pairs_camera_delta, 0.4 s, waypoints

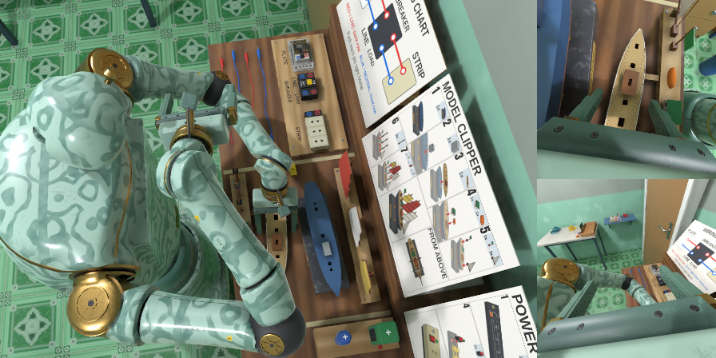R -126 -153 853, -1 -71 71, 99 -12 -11, 110. L 21 129 1221, 4 78 62, -100 5 1, 80. Base. Camera 1225, -3 -37 -93

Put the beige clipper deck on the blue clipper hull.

R: position x=+0 y=+0 z=+0 | L: position x=+0 y=+5 z=+12 rotation rx=+0.0 ry=+0.1 rz=-0.1 | base forward=+0 left=+0 turn_left=+0.0
